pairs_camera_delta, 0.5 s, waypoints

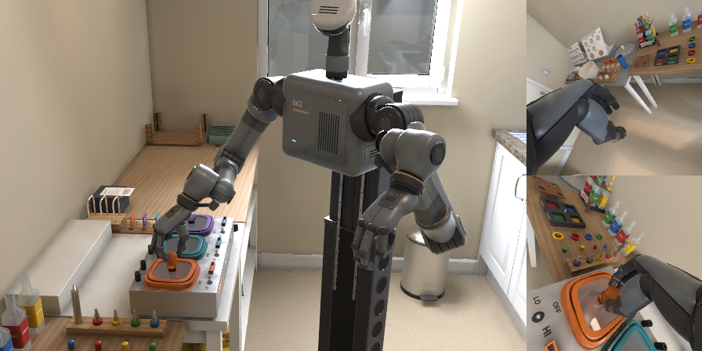R -251 215 1518, 0 94 35, -87 17 -45, 24, tips 16 26 123, 25 68 124, 6 66 125, -13 42 60. L 211 154 1058, -1 93 37, 72 -25 65, 36, tips 17 -20 124, 26 -73 124, 6 -73 124, -13 -40 67. Base. Camera 1767, 1 -93 -36

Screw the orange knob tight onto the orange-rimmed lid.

R: position x=+2 y=+1 z=-2 rotation rx=+0.3 ry=-6.0 rz=-2.0 grip=+7 thumb thumb_x=+0 thumb_y=-4 thumb_z=+0 index index_x=+0 index_y=+3 index_z=+0 middle middle_x=+0 middle_y=+4 middle_z=+0 ring ring_x=+0 ring_y=+0 ring_z=+0 | L: position x=+0 y=+1 z=+0 grip=+1 thumb thumb_x=+0 thumb_y=+0 thumb_z=+0 index index_x=+0 index_y=+0 index_z=+0 middle middle_x=+0 middle_y=-1 middle_z=+0 ring ring_x=+0 ring_y=+0 ring_z=+0 | base forward=+0 left=+0 turn_left=+0.0
